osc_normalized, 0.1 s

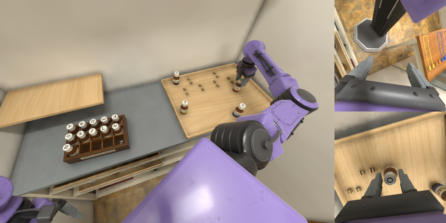R 231 -794 83, -8 -15 -99, -88 48 0, 46. L 239 200 165, -50 1 -86, -54 77 32, 94. Base. Head -44 55. Camera 102 -50 640, 41 -40 -82, -69 -72 0

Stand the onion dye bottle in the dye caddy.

[0.000, -0.002, -0.003, 0.000, 0.000, 0.000, 0.88, 0.000, 0.000, 0.000, 0.000, 0.000, 0.000, -1.00, 0.000, 0.000, 0.000, 0.000, 0.000]
